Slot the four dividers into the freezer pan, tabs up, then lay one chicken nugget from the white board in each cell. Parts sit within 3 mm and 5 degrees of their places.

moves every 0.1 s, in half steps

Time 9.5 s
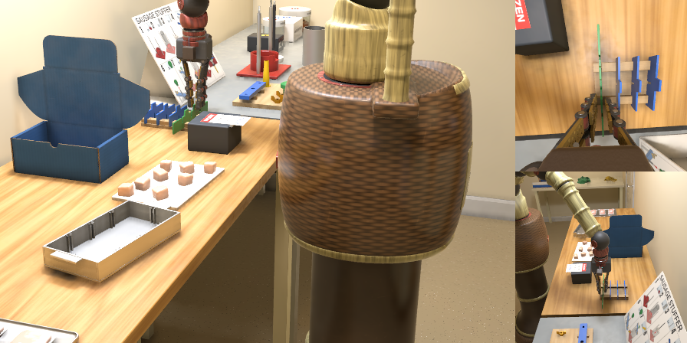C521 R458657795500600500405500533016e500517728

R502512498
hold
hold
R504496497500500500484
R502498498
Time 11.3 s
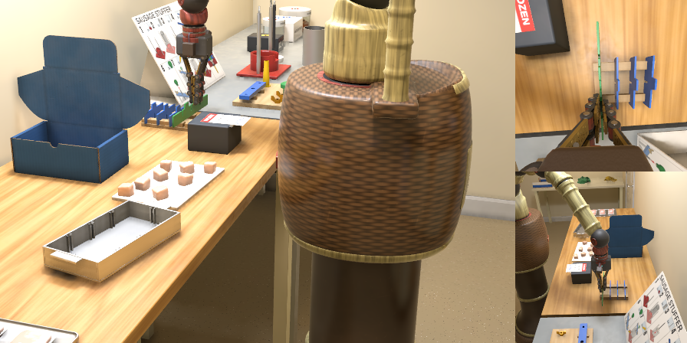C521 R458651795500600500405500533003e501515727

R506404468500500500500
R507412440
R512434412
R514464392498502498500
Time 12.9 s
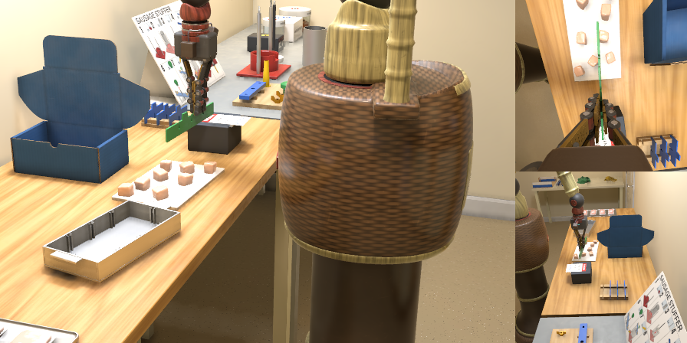C521 R465636709500600501408500539003e504474681

R496498381498502500500
R492498379498504500500
R488498380498504500500
R484498381498504500500
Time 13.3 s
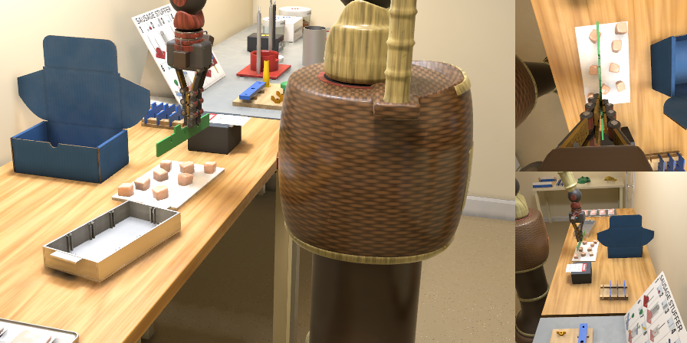C521 R463636684500600502409500541003e501471667

R482498383
R480498382496502501500
R478498382496504501500
R475498385
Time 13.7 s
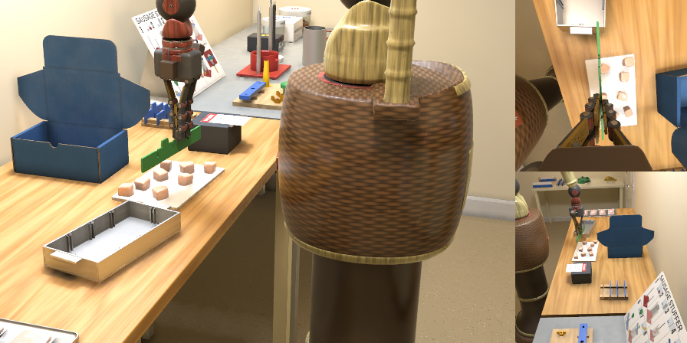C521 R458636660501600501410500544003e498470654

R473498385
R469498386498502500500
R467498386498504502500
R465498387496504501500
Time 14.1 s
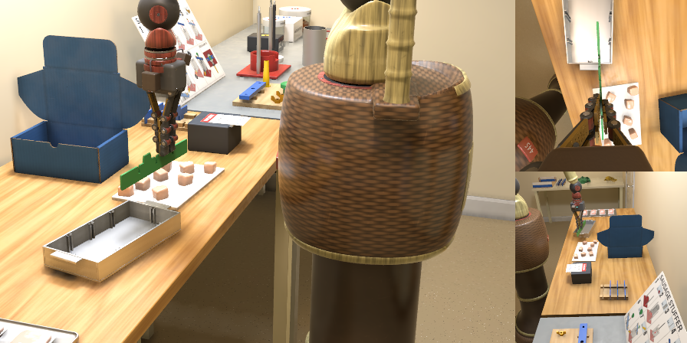C521 R452637637500600502411499545003e495471639

R463498389496504501500
R461498389
R461498389496502501500
R463502389496504501500
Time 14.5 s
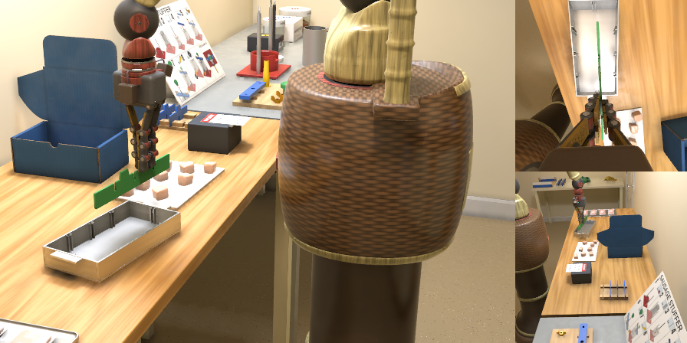C521 R444637614501600501412500547003e492474627

R463508391
R469528408498504502500
R477544433
R488546466
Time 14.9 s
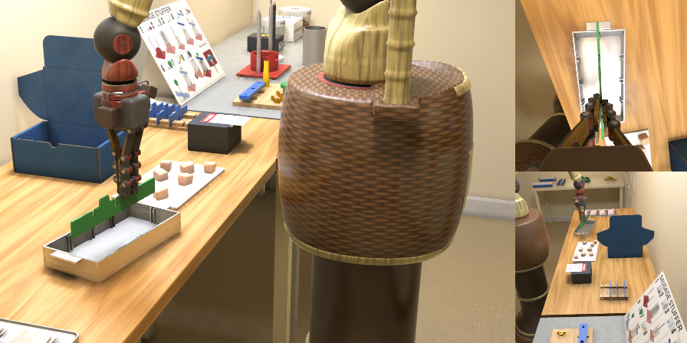C521 R438644597500600501413499549003e486481615

R494530489
R500514502
hold
hold
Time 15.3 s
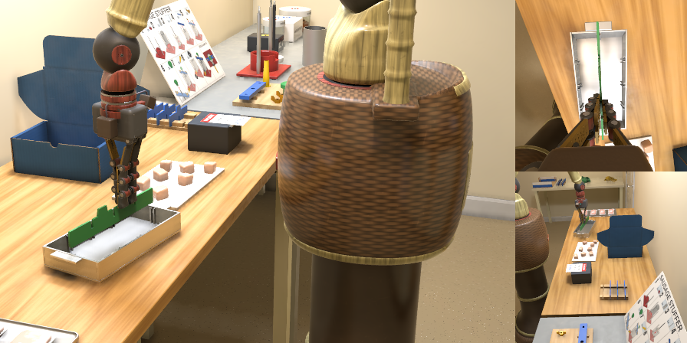C521 R438647596500600500413500549003e484484614

hold
R500498500
hold
hold
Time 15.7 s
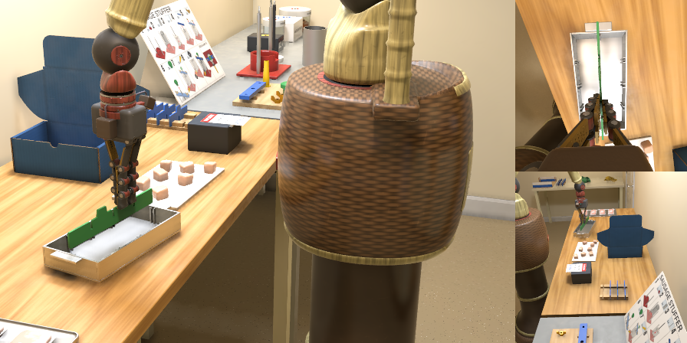C521 R438648596500600501413500549003e484485613

hold
R503496504
R503496508
hold
hold
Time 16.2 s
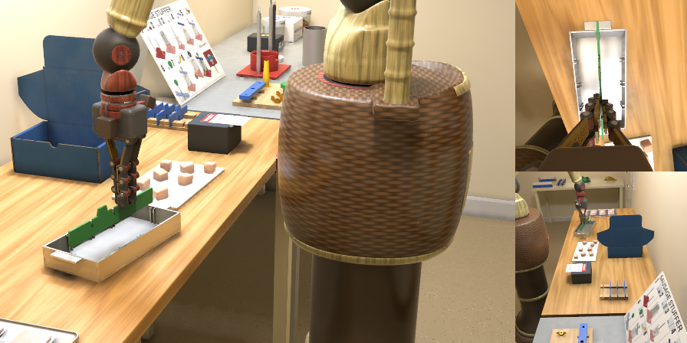C521 R438647597500600501413500549003e484485614

hold
R503502506
R505506507
R505504507
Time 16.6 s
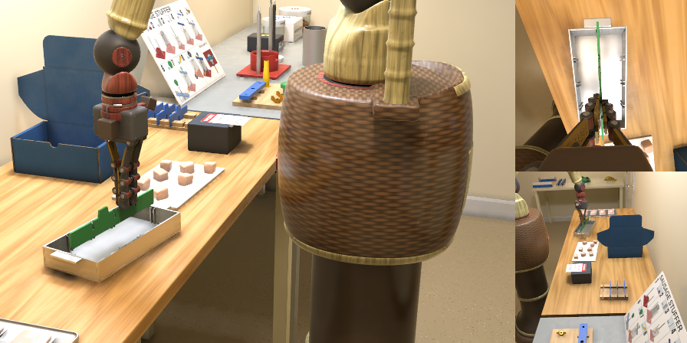C521 R438649598500600501413500549003e483485614

hold
hold
R502498502
R502498502
hold
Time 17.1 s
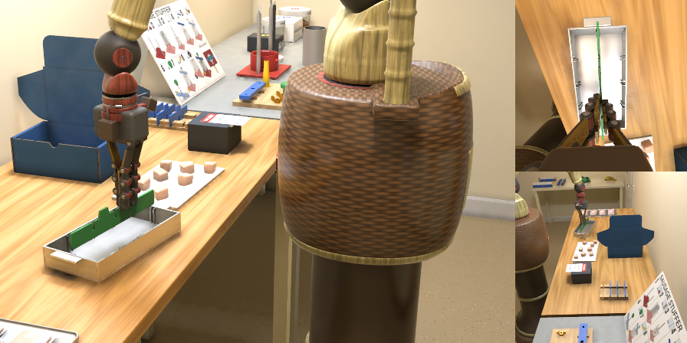C521 R438649598500600501413500549003e483485614

R502498502
R502506502
R502516500
R502524498
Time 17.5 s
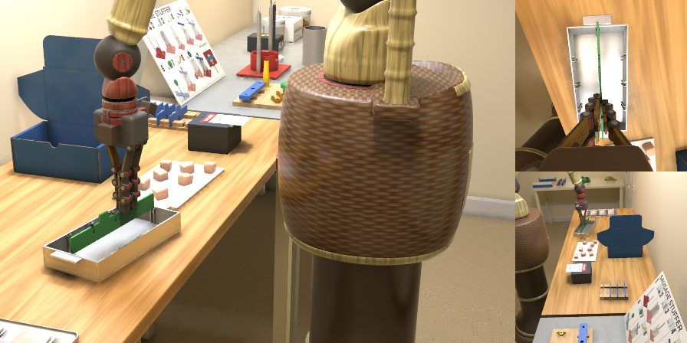C521 R438651597500600501413500549003e482487614

R504528499
R504534501
R502532502
R502520502
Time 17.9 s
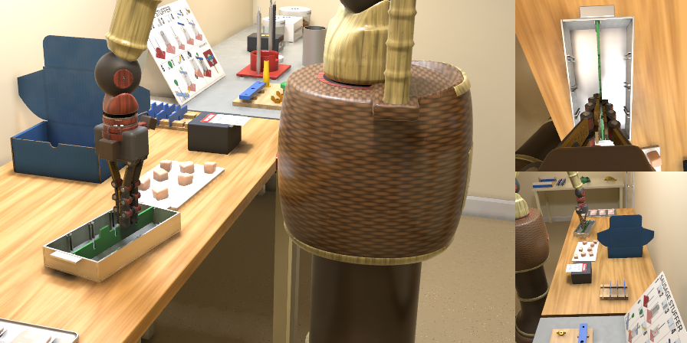C521 R438659597500600501413500549003e479492612

R502506502
R505498503500500500500
hold
hold
hold
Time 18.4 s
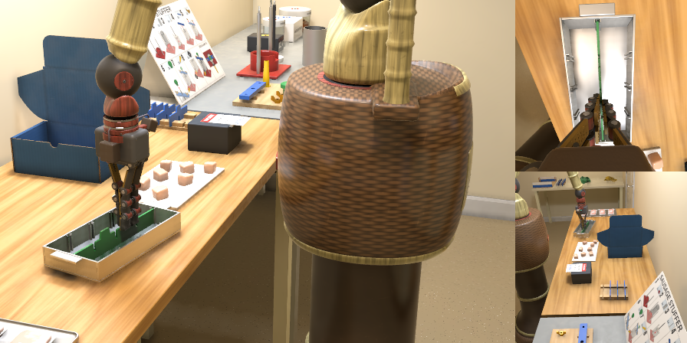C521 R438659597500600501413499549003e478493612

R502498502500500498510
hold
R502498502500500500500
hold
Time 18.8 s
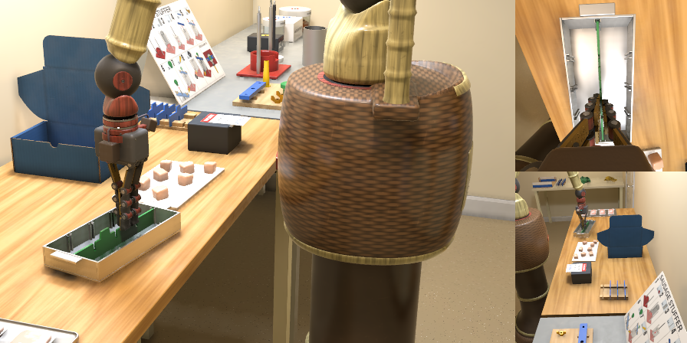C521 R438659597500600500413500549006e478493612

hold
hold
hold
hold
R502486502
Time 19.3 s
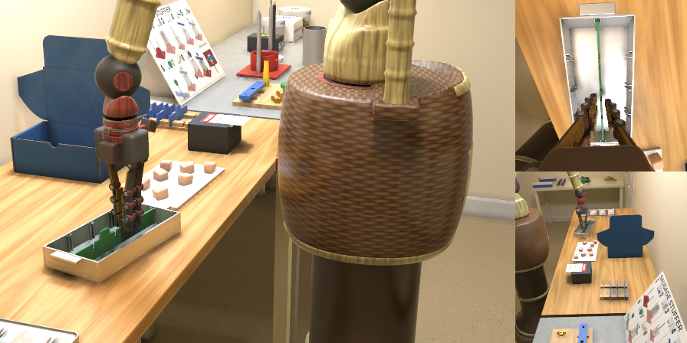C521 R438659597500600500413500549016e478493612

R502466502
R504444511
R510428533500498500500
R519432560
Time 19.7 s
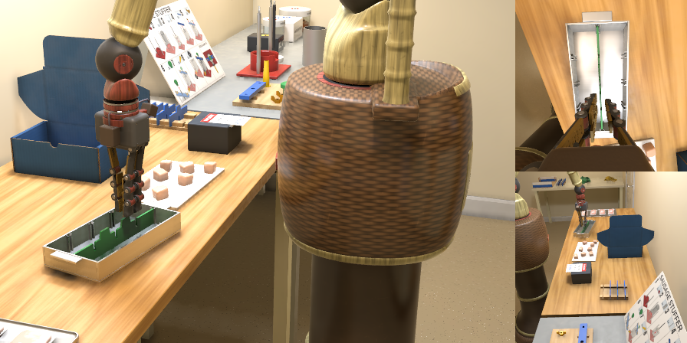C521 R439650600500600500412500548016e483486615

R526452587500498500500
R531474604
R531488610500496498500
R531494610
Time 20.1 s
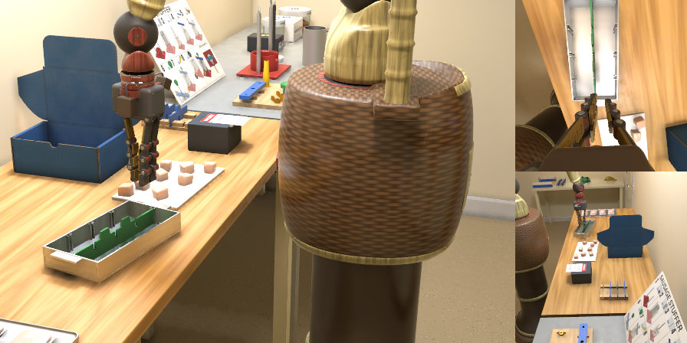C521 R444643619500600499412500547016e488478628

R531496610502498500500
R533494610502498500500
R531494610
R529494613502496500500
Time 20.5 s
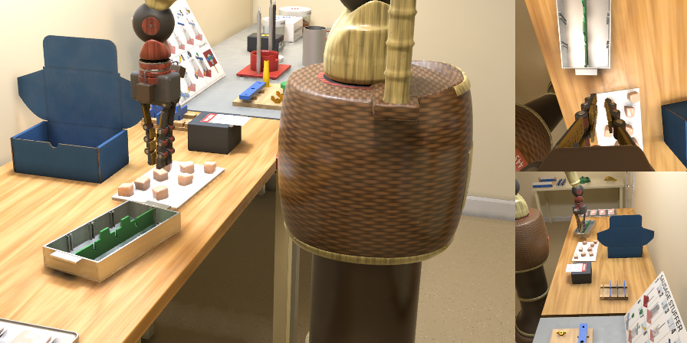C521 R450642641500600499411500545016e490476642

R527494613
R523494614
R523496614502498500500
R519496614
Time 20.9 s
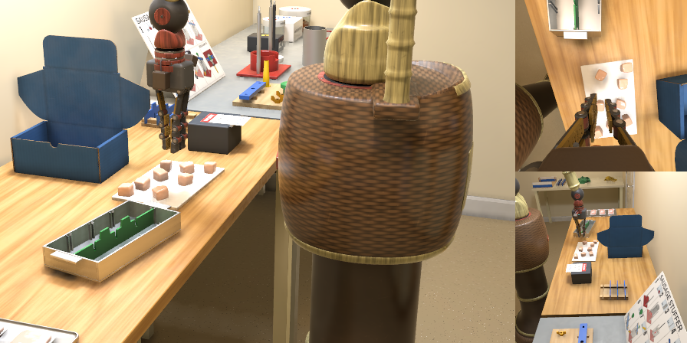C521 R455642664500600499410500543016e493475656

R517494613504496499500
R513494614
R511494614502498500500
R507494615502498500500
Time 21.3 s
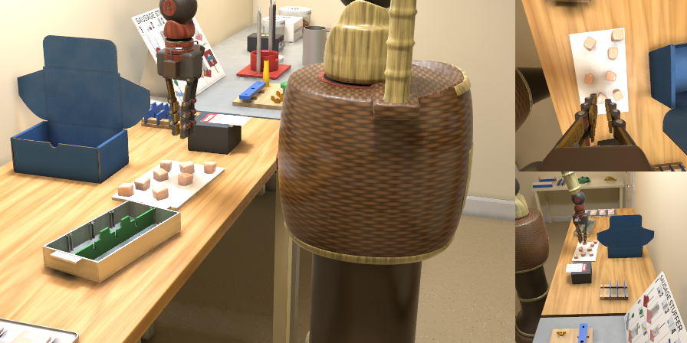C521 R458641687500600499409500542016e496475669

R505494615502496500500
R501494616
R499494614
R496494613504498499500
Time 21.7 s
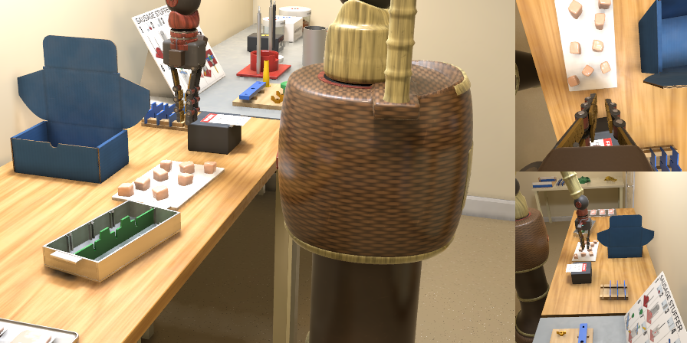C521 R459640710500600499408501540016e498478682

R494494613504496499500
R491494614
R488494612502498500500
R486492610502498502500
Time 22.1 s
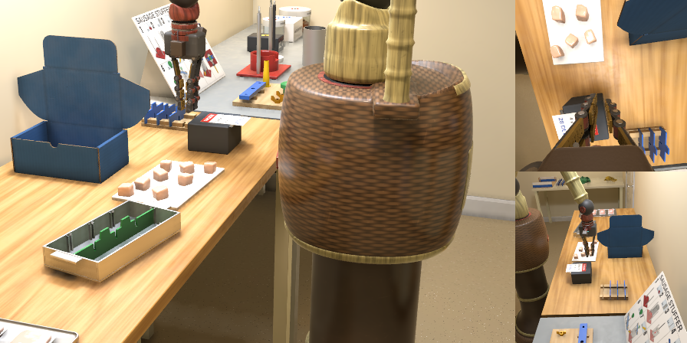C521 R457640734500600499407501538016e499483694

R484492609502498502500
R482494609502496500500
R479494608
R481494607
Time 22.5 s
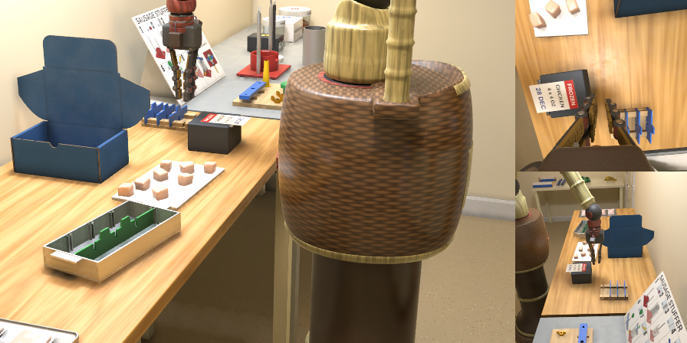C521 R453639757501600499407501536016e499490705

R481492607502498502500
R481494607502496502500
R481500607
R483518593502498500500
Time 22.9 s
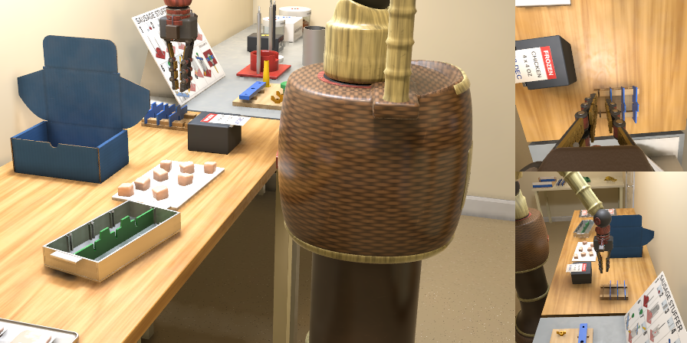C521 R449639780500600499406501534016e498501716

R487540572
R492548542502498502500
R497538517
R500518502
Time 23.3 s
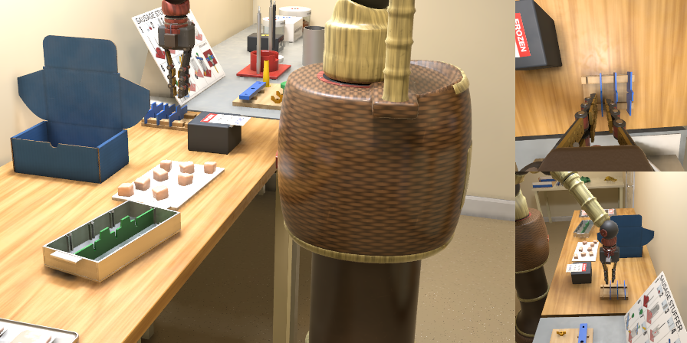C521 R446648791500600499406501533016e496513723

R503506495
hold
hold
hold
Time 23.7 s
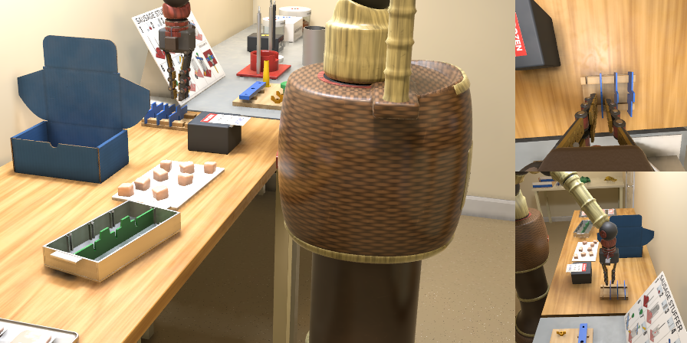C521 R447649791500600500406500533016e496514723

hold
hold
R501496494
R502496491
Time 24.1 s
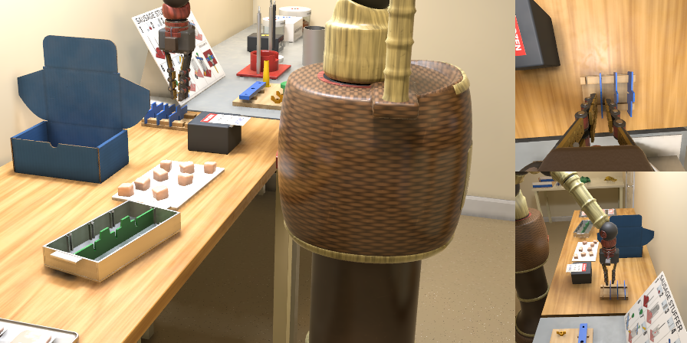C521 R447649790500600500406500533016e496514723

R502496491
hold
hold
R502498498
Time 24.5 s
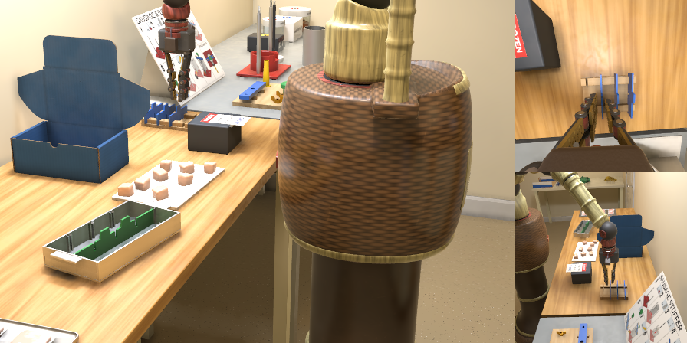C521 R447649790500600500406500533016e495514722

R502510498
R500524498
R502532498
R502528498
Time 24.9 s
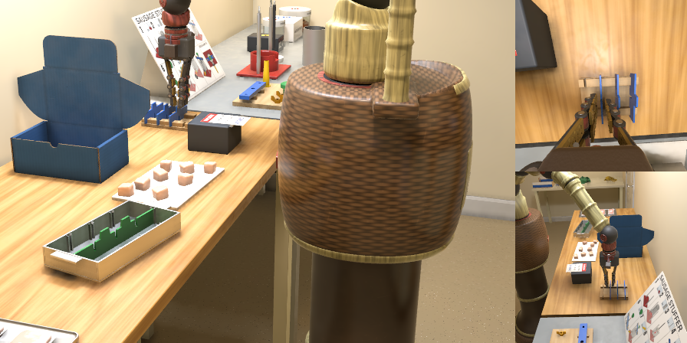C521 R446655790500600500406500533016e495517723

R502514498
hold
hold
R504496497
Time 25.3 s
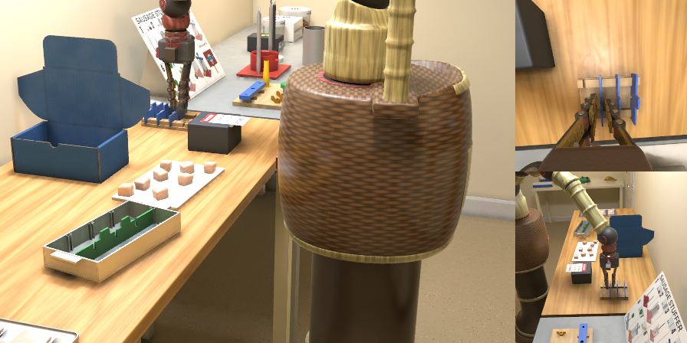C521 R446656790500600500406500533016e494519724

hold
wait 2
R502496500
hold
hold
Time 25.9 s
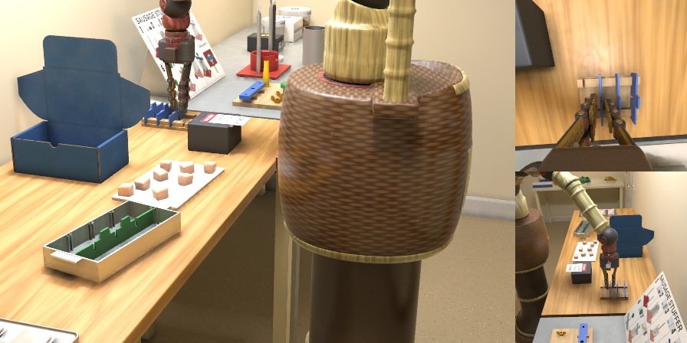C521 R446656790500600500406500533016e494519724

hold
R503496495500500500484
hold
hold
R502496498
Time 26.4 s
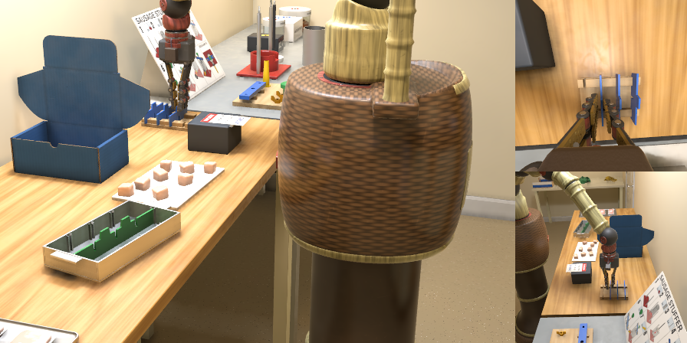C521 R447656790500600500406500533009e494519724

hold
hold
hold
hold
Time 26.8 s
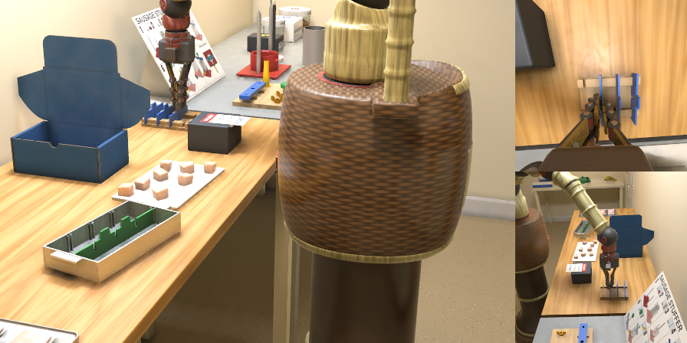C521 R447656790500600500406500533003e494519724

R502482498
R502458498
R502430491
R504408479
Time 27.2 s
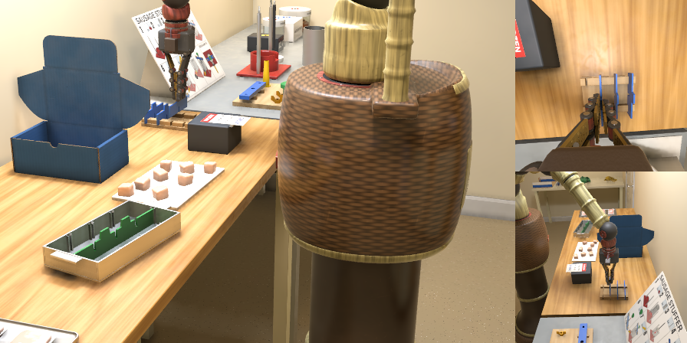C521 R447647789500600500406500533003e495513722

R508410454500498500500
R511424427500494500500
R514452402500488498500
R514474388498484498500
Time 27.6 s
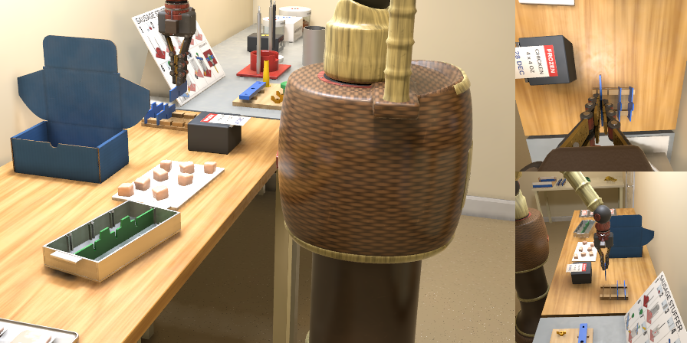C521 R449634774500600501404499527003e498496712

R515490383498480498500
R515494385498478498500
R515494385498478498500
R515492383498478500500
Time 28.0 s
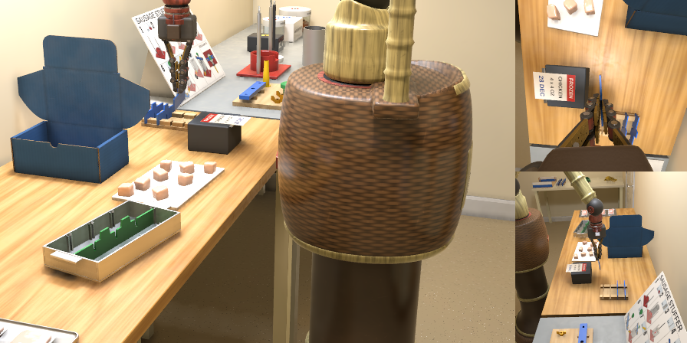C521 R451633750500600501401500513003e499486700

R515492383498478500500
R515494383498480500500
R511494384498480500500
R507494385500478500500
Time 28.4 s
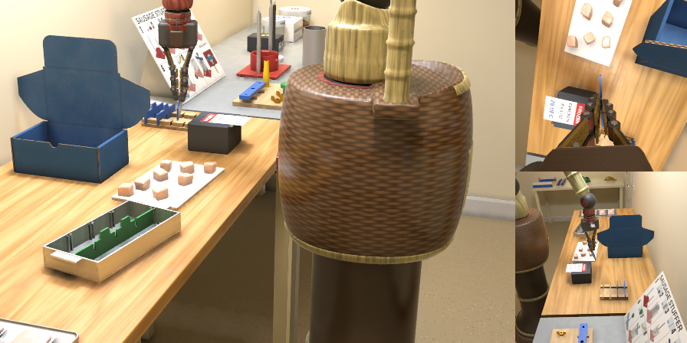C521 R453633726500600501400500498003e500478688

R507494383500478500500
R507494383498478498500
R503494384498480498500
R499494384498480500500
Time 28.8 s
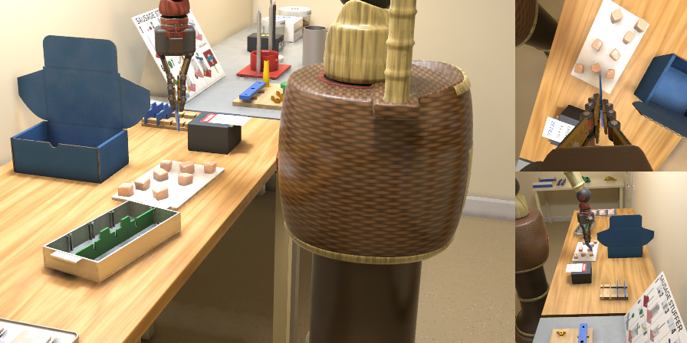C521 R454632703500600502402501482003e500473675

R497494383498478500500
R497494383498478500500
R493494383498478500500
R491494386496478501500
